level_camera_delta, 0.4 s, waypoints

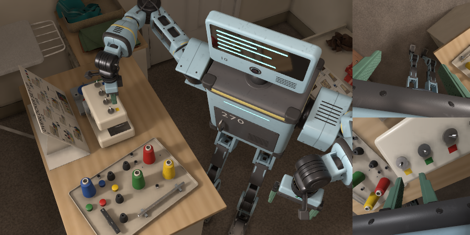R -250 1163 1003, 0 100 0, -19 0 98, 30. L 353 1024 459, -1 100 0, -90 -1 43, 110. Base. Camera 1430, 1 79 61, 100 -1 0

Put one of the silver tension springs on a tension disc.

R565565387499502500500 L500500500
